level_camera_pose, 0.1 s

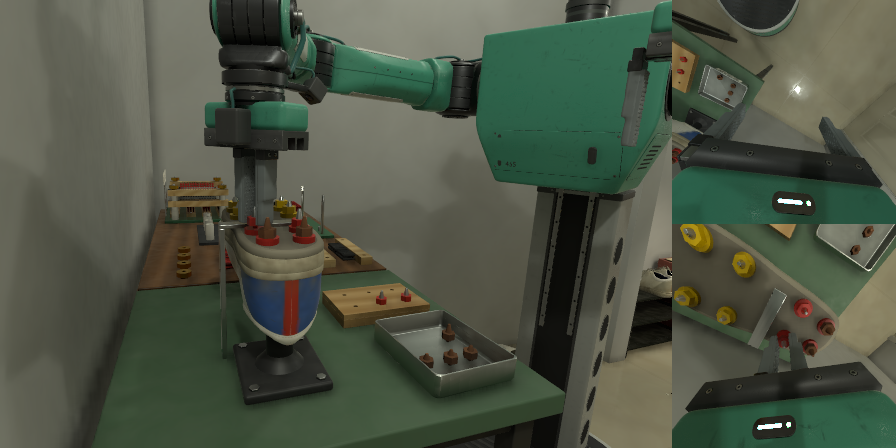R -89 92 469, 0 100 0, 86 0 -51, 15. L 348 -10 399, 0 100 0, 69 0 -72, 110. Camera 286, 1 21 98, 100 -4 0
R478523367500600500586500449015 L587498350500600500569500428110

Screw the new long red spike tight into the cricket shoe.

R478523367500600500573500431000
